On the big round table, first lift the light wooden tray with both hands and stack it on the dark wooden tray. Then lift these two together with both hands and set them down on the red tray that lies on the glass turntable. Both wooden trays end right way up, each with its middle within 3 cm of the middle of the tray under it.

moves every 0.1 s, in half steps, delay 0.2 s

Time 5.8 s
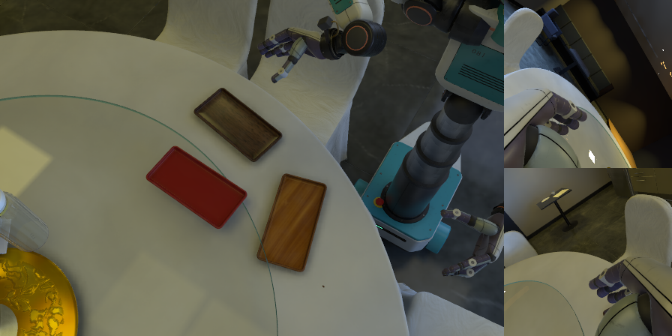C563 R506712427420549466473522594093t515490622i521603619m504605623r487605619l472601598e530661491 L595734328401491504506488599093t515510622i521397619m504395623r487394619l472399598e695787390

hold
L489496503494502494500
L468488507488504486500
L442480512479506473500
L417472518470510464500
L399468521465512461500
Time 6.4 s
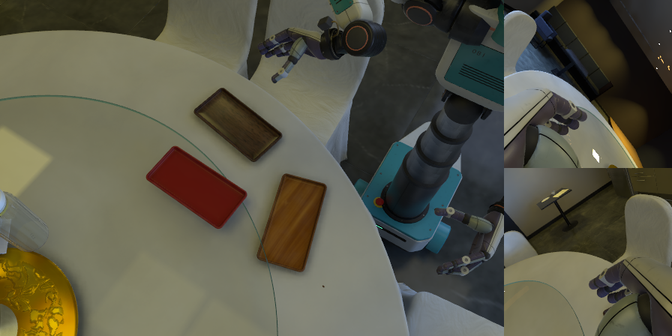C563 R506712427420549466473522594093t515490622i521603619m504605623r487605619l472601598e530661491 L588732330400502508508497600093t515510622i521397619m504395623r487394619l472398598e690785382

L390466525465512458500
L386464527465512458500e399432412
L385464529463512457500e399416416
R502498501 L386468527463512457500e406396416
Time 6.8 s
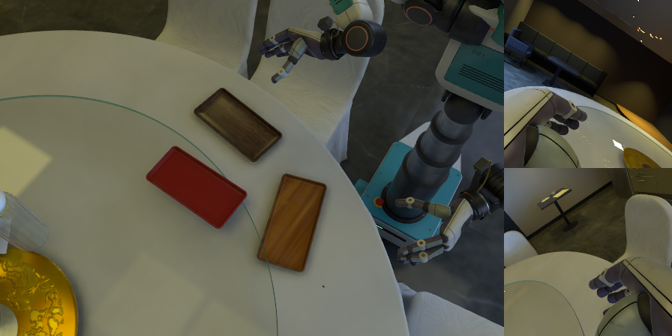C563 R506712427420549466473522594093t515490622i521603619m504605623r487605619l472601598e530661491 L564726335407535511519519596093t515510622i521397619m504395623r487394619l472398598e671774363

L388472528463512457500e414378418
L393476527465512458500e413374439
L400480524465512458500e408386471
L408484524463512457500e409400497
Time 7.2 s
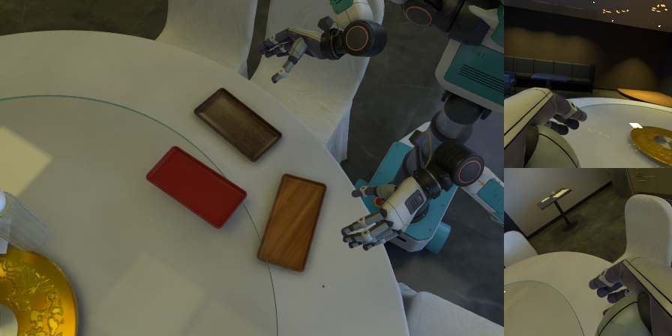C563 R506712427420549466473522594093t515490622i521603619m504605623r487605619l472601598e530661491 L543722340422562506534535587093t515510622i521397619m504395623r487394619l472398598e655756350

L418490523465512458500e415408510
L435498519468510460500
L451504515470510464500e450432514
L467508513475510471500e468436507
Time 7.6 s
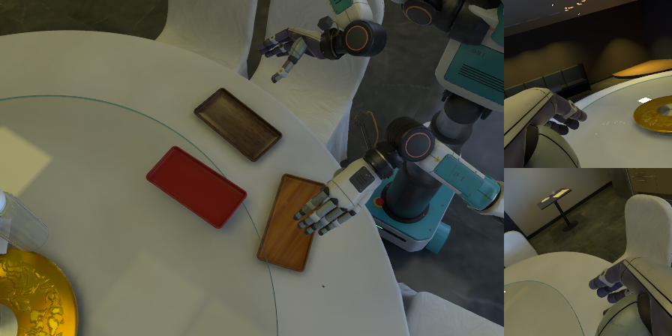C563 R506712427420549466473522594093t515490622i521603619m504605623r487605619l472601598e530661491 L523720344449585489556543571093t515510622i521397619m504395623r487394619l472398598e633729348

L481508508480508479500e485442498
L490508505485506482500e488456500
L496508502488504486500e494464499
L498506503492502490500
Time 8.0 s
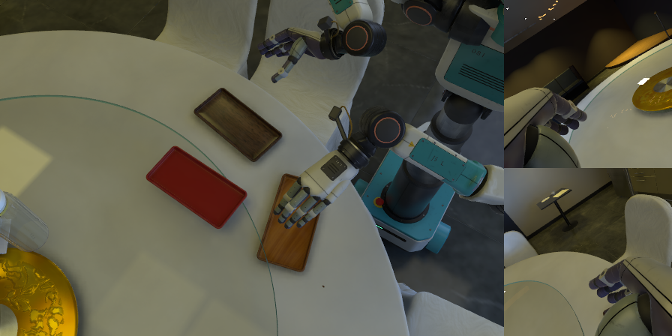C563 R506712427420549466473522594093t515490622i521603619m504605623r487605619l472601598e530661491 L519722346464590478567542561093t515510622i521397619m504395623r487394619l472398598e628719348

hold
hold
hold
R500502500 L500502500
R500510500e504502498 L500510500e495526504
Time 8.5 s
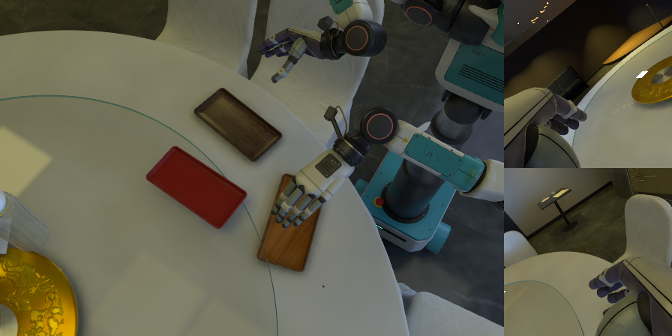C563 R506712427420549466473522594093t515490622i521603619m504605623r487605619l472601598e530661491 L518723346469591474570541558093t515510622i521397619m504395623r487394619l472398598e627714349

R500520500e508508498 L500520500e493548508
R500528500e508518498 L500532500e491560507
R500536500e507526497 L500538500e491564507
R500546500e503532495 L500546500e491570507
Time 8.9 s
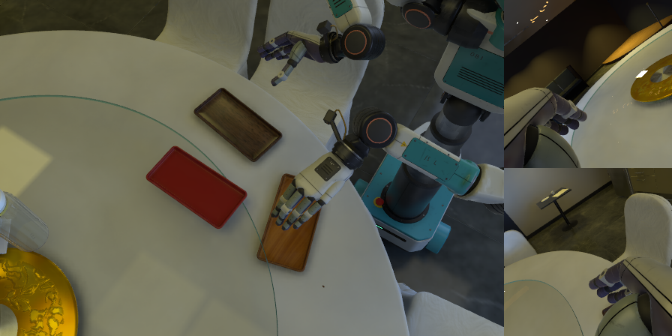C563 R506716427420549466473522594093t515490622i521603619m504605623r487605619l472601598e531663490 L518728346469591474570540558093t515510622i521397619m504395623r487394619l472398598e626723350

R500552500e498536492 L500554500e491574507
R500546500e499536495 L500548500e492564505
R502536501e501536498 L500536500e492552502
R502536501e501536498 L502534501500500500500e493550500
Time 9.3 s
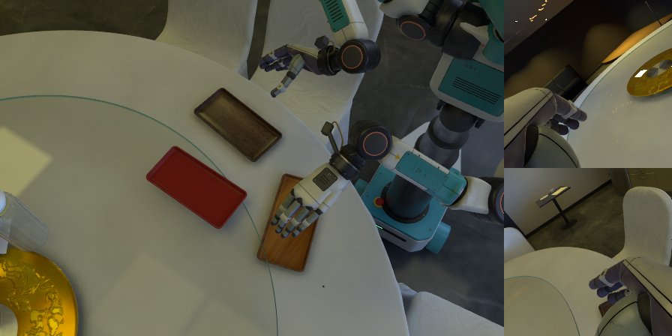C563 R505727427420549466473522594093t515490622i521603619m504605623r487605619l472601598e531670489 L518739346469591474570540558093t515510622i521397619m504395623r487394619l472398598e624738351

R500540500e499538497 L502540501e493554500
R500542500e498540496 L500542500e492556502
R501540498501500498500e498538496 L500540500e492554502
R499538497e497538493 L500536500e493550500
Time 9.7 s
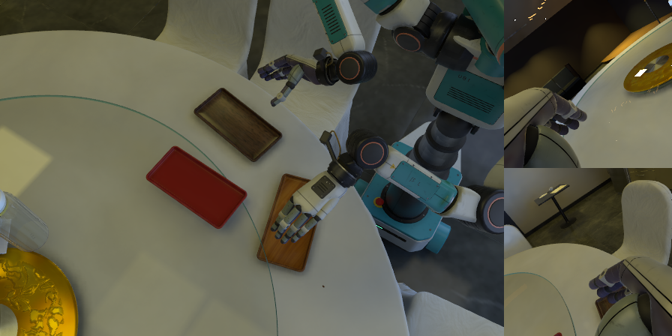C563 R506736427420549466473522594093t515490622i521603619m504605623r487605619l472601598e531679488 L518748346469592475570540558093t515510622i521397619m504395623r487394619l472398598e623750351

R498540496503500499500e495538492 L500534500e493548500
R496544495e495540490 L500536500e491550499
R497548493504500498500e492544486 L500540500e490554501
R495552492504500498500e490544485 L502542501e492556502
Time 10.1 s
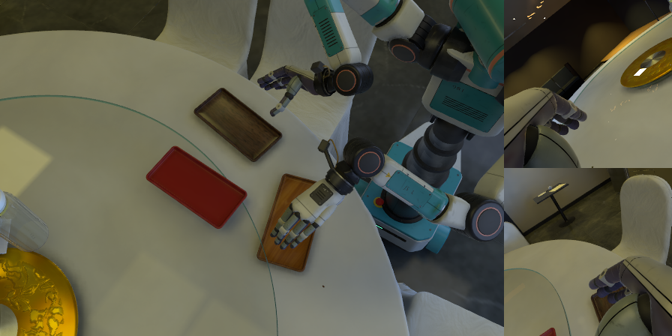C563 R505745426420550467474521594093t515490622i521603619m504605623r487605619l472601598e530687487 L518756345469591474570540558093t515510622i521397619m504395623r487394619l472398598e621761351

R495550492504500498500e492542486 L502538501e493552500
R497548493504500498500e492542486 L500536500e490552501
R497548493e492544486 L500538500e490552501
R495554492504500498500e489544484 L501540503e490554501
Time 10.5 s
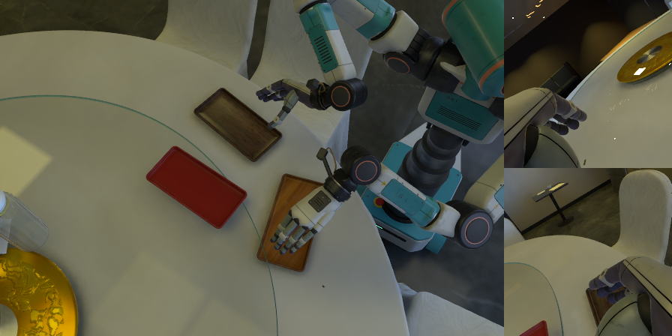C563 R504757424421553468474518595093t515490622i521603619m504605623r487605619l472601598e528697484 L518765345469591474570540558093t515510622i521397619m504395623r487394619l472398598e619773351

R495556492504500498500e490544482 L501540503e489556503
R495554490504500498500e490544482 L500540500e488558504
R496550491504500498500e490546485 L501538498e488556504
R495550492504500498500e490546485 L502536501e488556504
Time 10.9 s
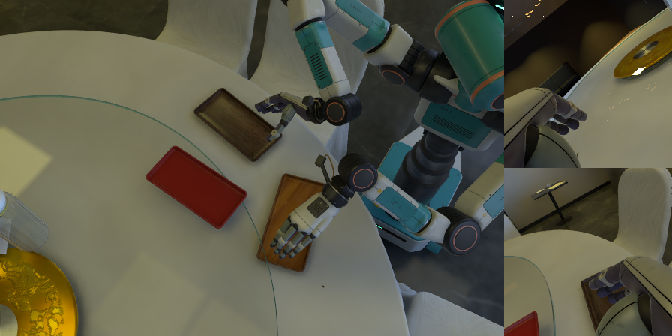C563 R503769422422555470474516595093t515490622i521603619m504605623r487605619l472601598e526707480 L518774346469592474570540558093t515510622i521397619m504395623r487394619l472398598e617786352

R495548492504500498500e491544488 L501530503e485554505
R496538495504500498500e494540494 L501524503e484548507
R499522497e497526498 L502512501e487534511
Le493518512
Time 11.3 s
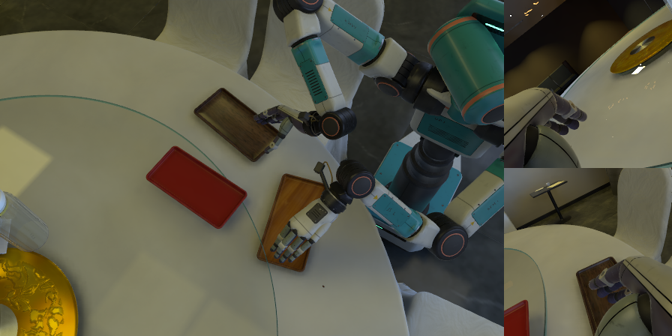C563 R502780421423557471475514596093t515490622i521603619m504605623r487605619l472601598e524717477 L518781346469592475570540558093t515510622i521397619m504395623r487394619l472398598e614797353

hold
R500502500
hold
hold
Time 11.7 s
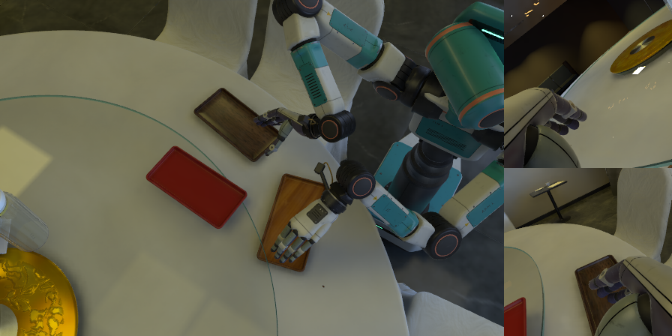C563 R502780421423557471475514596093t515490622i521603619m504605623r487605619l472601598e524718477 L518781346469591474570541558093t515510622i521397619m504395623r487394619l472398598e613799355

L501516491500494500500e508502491
L501536482500488500500e517500480
L502550473500486500500e522498471
L501556471500484500500e524494468
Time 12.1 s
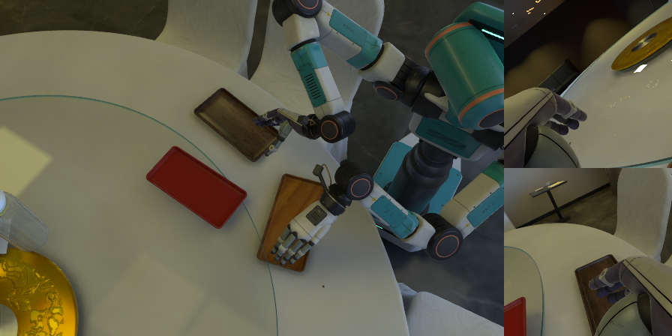C563 R501781421423557472475514596093t515490622i521603619m504605623r487605619l472601598e524718477 L518786344470591473568540561093t515510622i521397619m504395623r487394619l472398598e614800352

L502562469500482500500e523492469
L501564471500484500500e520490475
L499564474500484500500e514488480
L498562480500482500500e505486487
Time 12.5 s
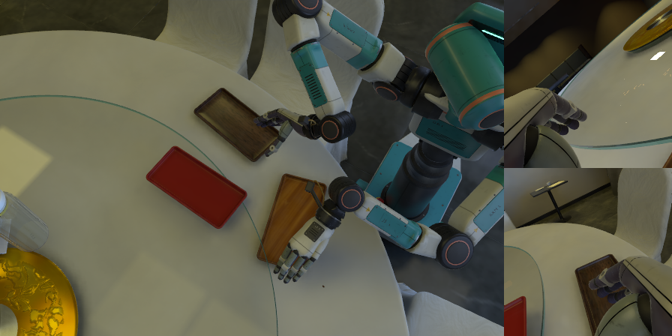C563 R502781421423557471474514596093t515490622i521603619m504605623r487605619l472601598e524718477 L519797337473591469560541569093t515510622i521397619m504395623r487394619l472398598e618798347

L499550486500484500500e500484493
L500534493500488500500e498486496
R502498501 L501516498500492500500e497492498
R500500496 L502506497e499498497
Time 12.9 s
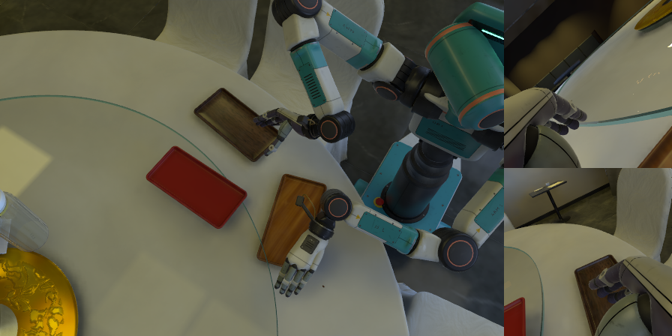C563 R502781422423557472475514596093t515490622i521603619m504605623r487605619l472601598e524718478 L518810334477591466551541576093t515510622i521397619m504395623r487394619l472398598e620795344

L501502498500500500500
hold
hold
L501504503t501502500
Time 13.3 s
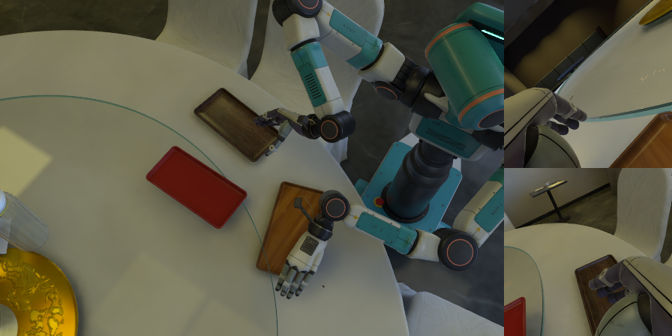C563 R502781421423557471475514596093t515490622i521603619m504605623r487605619l472601598e524718477 L518811333478591466550541577093t515508622i521397619m504395623r487394619l472398598e620794344

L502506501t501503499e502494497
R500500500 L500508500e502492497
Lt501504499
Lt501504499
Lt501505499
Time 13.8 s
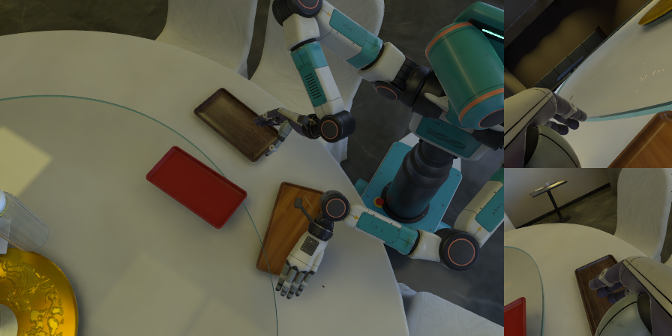C563 R502781421423557471475514596093t515490622i521603619m504605623r487605619l472601598e524718477 L518811333478591466550540577093t515508622i521397619m504395623r487394619l472398598e620793343

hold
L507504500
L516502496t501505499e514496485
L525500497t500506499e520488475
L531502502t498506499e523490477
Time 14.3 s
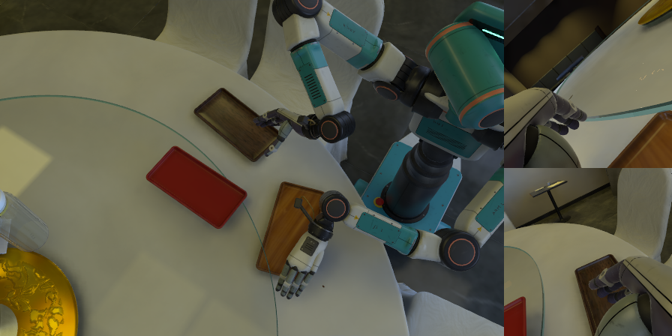C563 R501781421423557471475514596093t515490622i521603619m504605623r487605619l472601598e524718477 L519811333478592466550540577093t517508622i521397619m504395623r487394619l472398598e621792342

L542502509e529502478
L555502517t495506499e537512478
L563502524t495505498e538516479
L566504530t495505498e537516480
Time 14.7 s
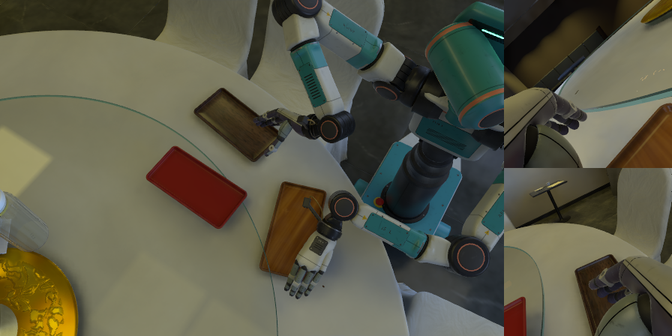C563 R502781421423557471475514596093t515490622i521603619m504605623r487605619l472601598e524718477 L527811334477591466549541577093t519510623i521397619m504395623r487394619l472398598e627792337

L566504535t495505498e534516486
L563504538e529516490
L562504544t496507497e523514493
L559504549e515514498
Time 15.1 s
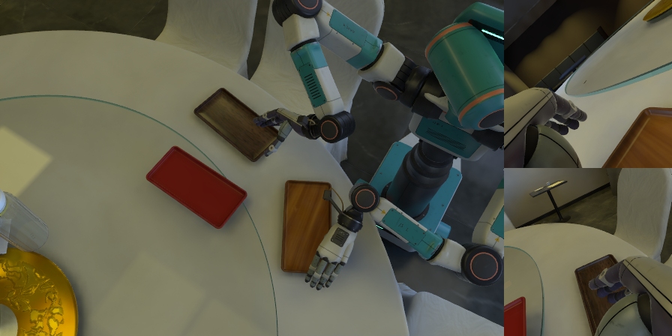C563 R502781421423557471475514596093t515490622i521603619m504605623r487605619l472601598e524718477 L539811339477591466549541577093t516509623i521397619m504395623r487394619l472398598e633795334

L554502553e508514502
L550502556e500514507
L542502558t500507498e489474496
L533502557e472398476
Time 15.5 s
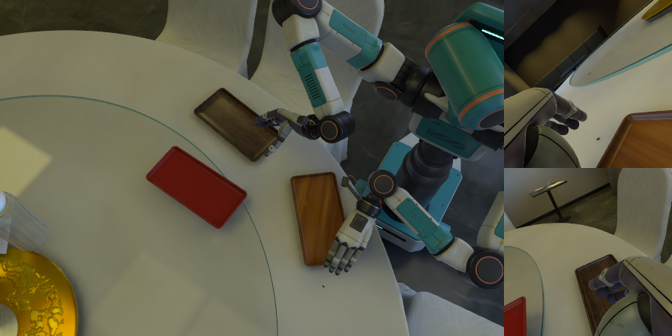C563 R502781421423557471475514596093t515490622i521603619m504605623r487605619l472601598e524718477 L553811351477591466549541577093t513510621i521397619m504395623r487394619l472398598e637798333

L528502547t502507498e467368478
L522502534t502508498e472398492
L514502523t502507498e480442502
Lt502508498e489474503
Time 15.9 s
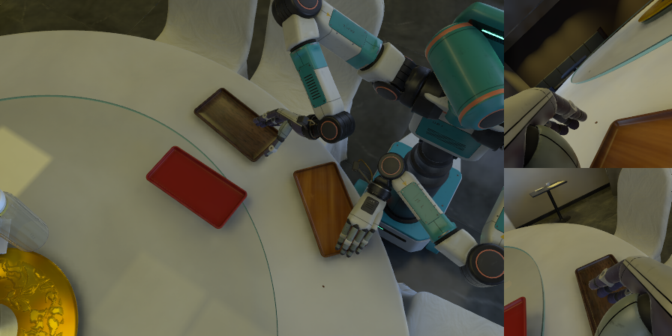C563 R501781421423557472475514596093t515490622i521603619m504605623r487605619l472601598e524718477 L560811361477591465549541576093t513510621i521397619m504395623r487394619l472398598e631776330

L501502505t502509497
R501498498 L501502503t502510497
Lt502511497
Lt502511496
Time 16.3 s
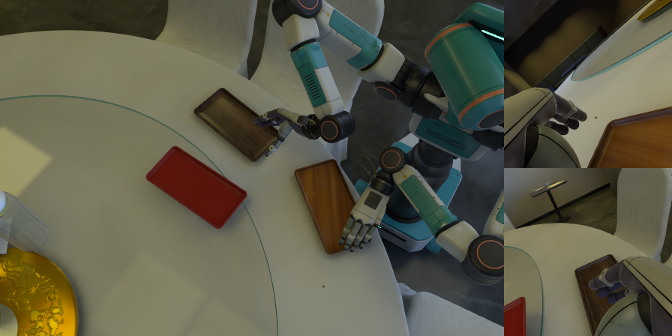C563 R502781421423557472475514596093t515490622i521603619m504605623r487605619l472601598e524718477 L561811363478591466550541577093t514509621i521397619m504395623r487394619l472398598e630772330

R503500499504498498500e504490493 L499492502500502500500t502512496
R508502495510496495500e514470480 L501468503500508500500t501512496
R518502490518492490500e520460467 L504446498497520501500t502507497e527440481
R525506485526490483500e516466458 L509438489497536501500t500496502e562424467
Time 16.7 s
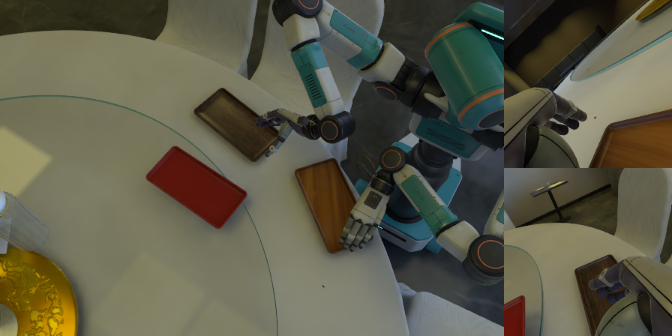C563 R502781420425560472473511596093t515490622i521603619m504605623r487605619l472601598e525715475 L561808363478592467552540576093t516520618i521397619m504395623r487394619l472398598e631770329

R529508482529488482500e511476455 L513442482500546500500t500490504e593442458
R530510481529488482500 L518456474501546498500t500490504e609482458
R529510482529488482500 L522468467500546500500t498493502
R530512481529488482500 L525480462500550500500
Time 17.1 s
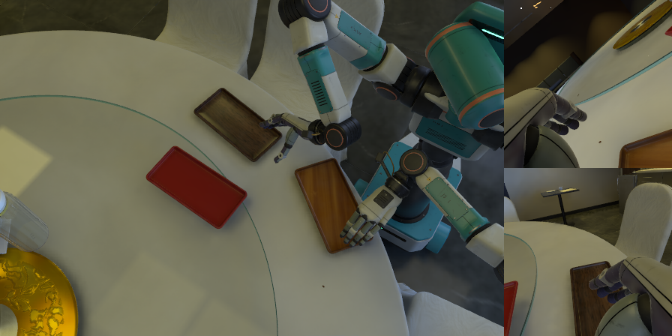C563 R509783417435574481466494594093t515490622i521603619m504605623r487605619l472602598e528709465 L563797360469592474572540556093t517513621i521397619m504395623r487394619l472398598e648759321

R530514481529488482500e497502451 L531490456500554500500
R527516481526490483500e494506455 L535502449500556500500
R525516485526490483500e500502453 L536512447498556499500
R526518483529488482500 L535518449500554500500
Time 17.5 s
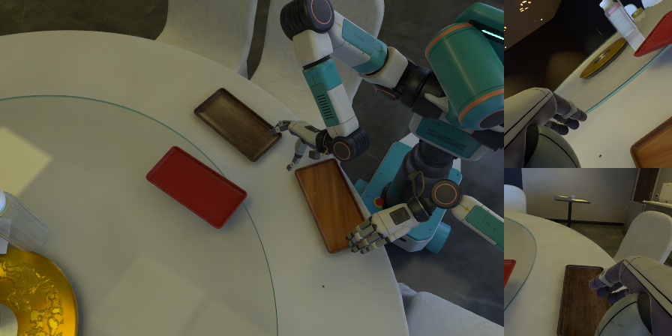C563 R515787412447584493456480588093t515490622i521603619m504605623r487605619l472602598e528708454 L569795350463592487589539523093t515510622i521397619m504395623r487394619l472398598e679759317

R524520487529488482500 L530520457500550500500e572470515
R517518487523490486500 L523518465499538502500e541460513
R512514488516492489500 L517516471501528503500e517466510
R510512492515494490500 L513516475500524500500e511486504
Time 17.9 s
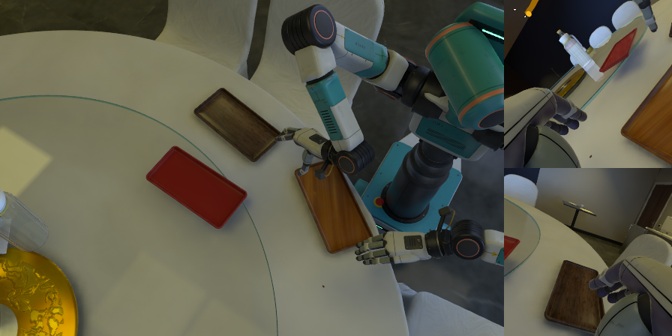C563 R521792410458590508446468578093t515490622i521603619m504605623r487605619l472602598e529709444 L576799342461592501591539489093t515510622i521397619m504395623r487394619l472398598e695754320

R510514492517494491500 L510516476498524499500
R510518492519492488500 L511524481498532499500
R509522493523490486500e488524474 L509528485500540500500
R504522498522492487500e485526479 L503524490500538500500
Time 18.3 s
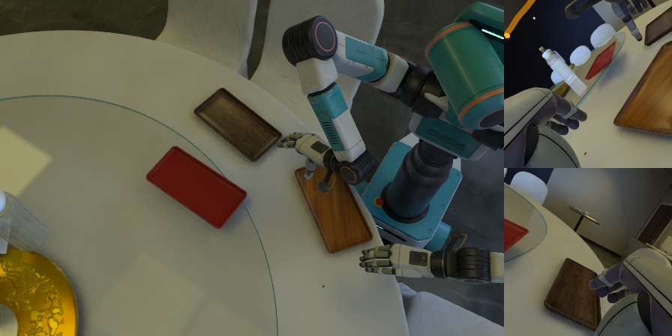C563 R523795408464592517439463570093t515490622i521603619m504605623r487605619l472602598e529710437 L579803337462592508587539471093t515510622i521397619m504395623r487394619l472398598e698758320

R500518500516494489500e487522487 L502518497500530500500
R500508500509496493500 L502508501500516500500
L500502500
hold
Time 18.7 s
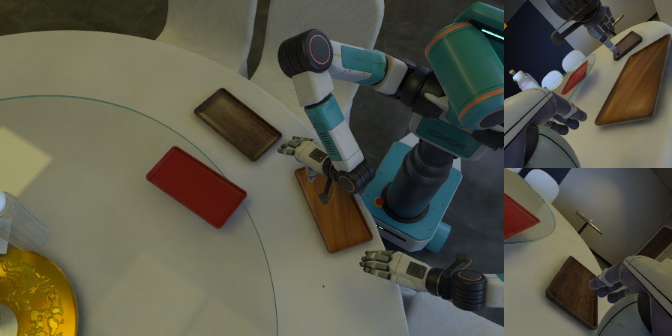C563 R524799408471592528433460562093t515490622i521603619m504605623r487605619l472602598e526715434 L579808336464592517579539453093t515510622i521397619m504395623r487394619l472398598e695768319

L502500501
R502500501
R501512503
R500526507
R500540507e488528481
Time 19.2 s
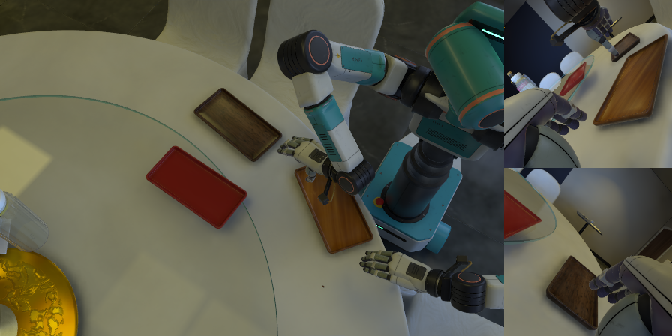C563 R524800408471592527433460562093t515490622i521603619m504605623r487605619l472602598e526715433 L579808336464592517579539453093t515510622i521397619m504395623r487394619l472398598e695768319

R501546505e486536477
R501542505e489532479 L499500502
R501530503e492524486
R502514501e495514492
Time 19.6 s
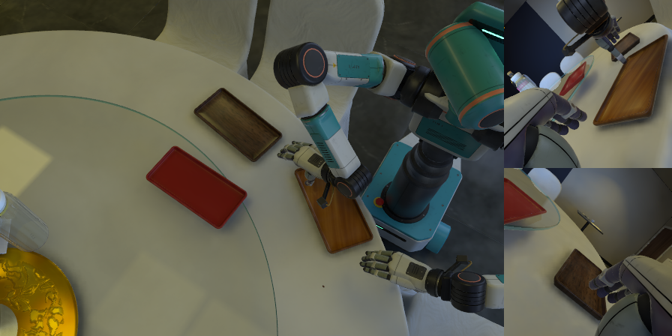C563 R524809410471591528433460562093t515490622i521603619m504605623r487605619l472602598e523721429 L579808336464592517579539453093t515510622i521397619m504395623r487394619l472398598e695768319

L500498500
hold
hold
R488500497502500501500
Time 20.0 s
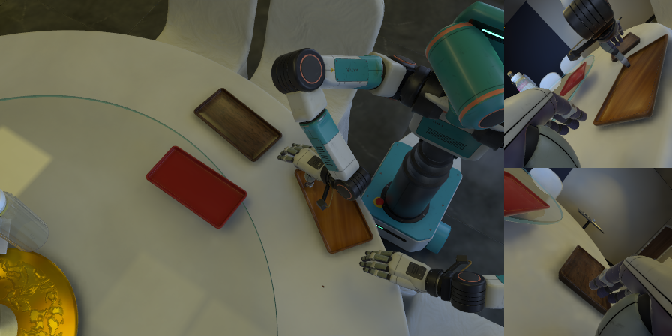C563 R524811410471592527433460562093t515491622i521603619m504605623r487605619l472602598e523723429 L579808336464592517579539453093t515510622i521397619m504395623r487394619l472398598e695768319

R476500493t500498500
R466500487
R457500479t502499500
R447500468t505501500
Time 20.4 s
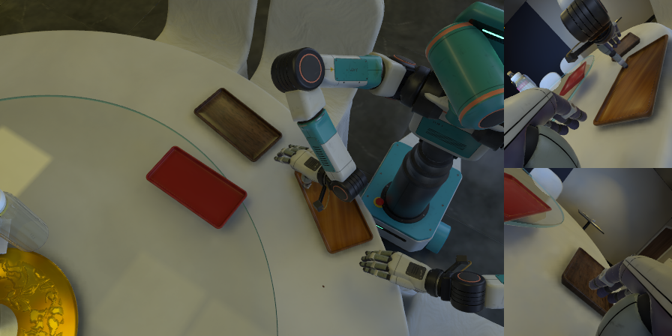C563 R520811408471592528433460562093t511489622i521603619m504605623r487605619l472602598e522723430 L579808336464592517579539453093t515510622i521397619m504395623r487394619l472398598e694768319

R440500460t506501500
R442500456
R448500455t505501501e489526491
R462500463e482534499
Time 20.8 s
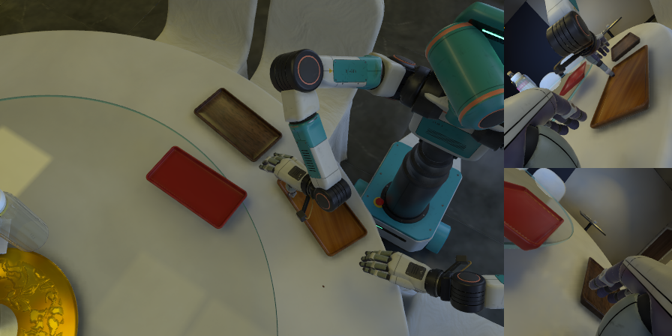C563 R509811401471591528433460562093t514489621i521603619m504605623r487605619l472602598e522724429 L579808336464592517579539453093t515510622i521397619m504395623r487394619l472398598e694768319

R474500477t504501501
R490500489
R498500496t503501500
Rt501500500
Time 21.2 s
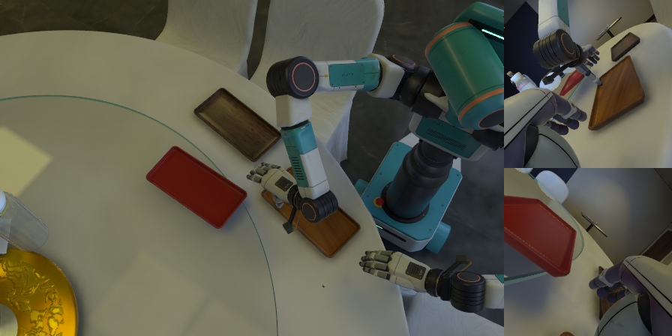C563 R502811394471591528433460562093t516490622i521603619m504605623r487605619l472602598e520729428 L579808336464592516579539453093t515510622i521397619m504395623r487394619l472398598e695768319

hold
R499496502 L500496500
R501472503 L500474500
R502442501499496502500t501500500 L501448503
R506414506499492502500t499500500e509456543 L502430508500498500500
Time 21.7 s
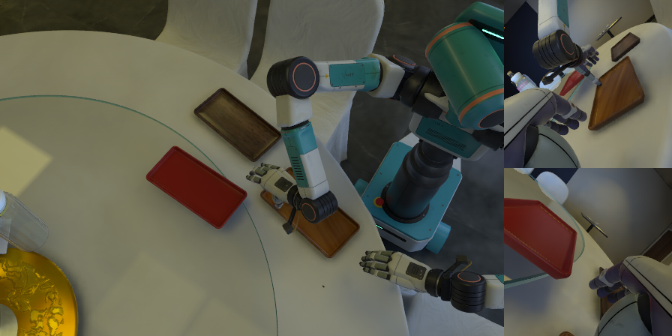C563 R501809394470591528433459562093t517490622i521603619m504605623r487605619l472602598e520727429 L579806336465592517579539453093t515510622i521397619m504395623r487394619l472398598e695768319

R510404511499488502500e511452556 L503432511500496500500
R514422515497484501500t498500500 L502456515500496500500
R519448519497482501500 L504486521500496500500
R525484524498480503500 L503520525500496500500
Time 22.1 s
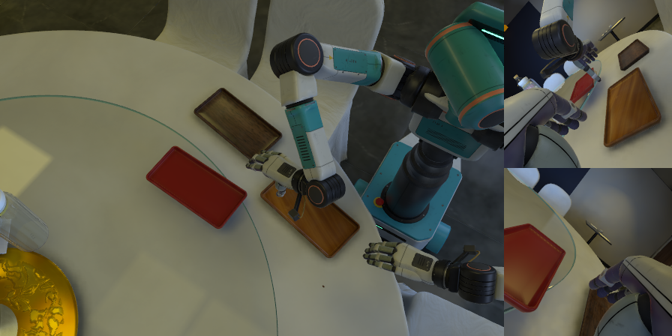C563 R503792395468592524429460557093t516490622i521603619m504605623r487605619l472602598e522720436 L579793337464592516580539455093t515510622i521397619m504395623r487394619l472398598e695762319

R527514528498480503500 L503546525500496500500
R521532524496480502500 L504556521500494500500e506510501
R512536514497482501500 L503552514500494500500e502506501
R508522507500488500500 L500530507
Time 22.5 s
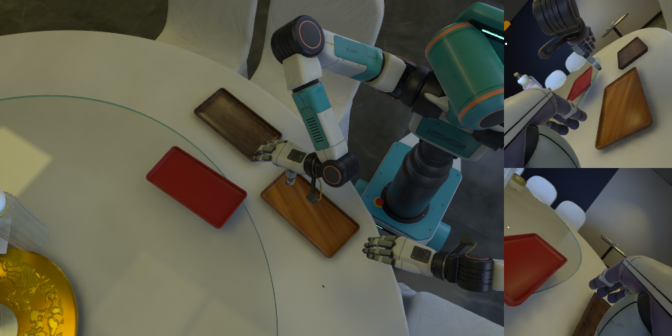C563 R508791400462591515420459545093t515490622i521603619m504605623r487605619l472602598e522717447 L580801343464592514582539458093t515510622i521397619m504395623r487394619l472398598e697762320

R503506502500496500500
hold
hold
R500500500 Lt501500500
